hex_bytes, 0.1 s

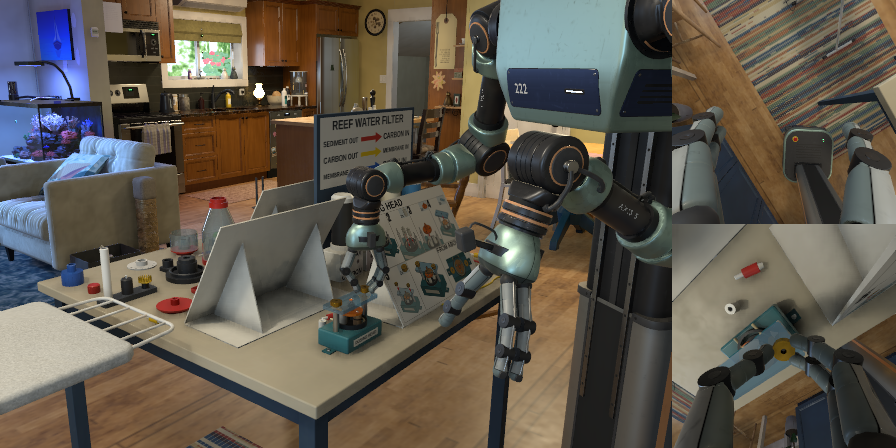R 68 470 1280, 0 100 0, 96 0 29, 15, tips 0 -19 145, 12 14 146, -12 12 146. L 177 324 689, -33 94 -10, -31 0 95, 126, tips 0 75 145, 12 -74 147, -12 -74 147. Base. Camera 1386, 0 25 97, 100 -1 0

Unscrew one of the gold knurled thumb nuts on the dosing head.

8008008008018008AAFE08007A682780083381A80083F819800800800800800800000800800800800800800800800800800800800
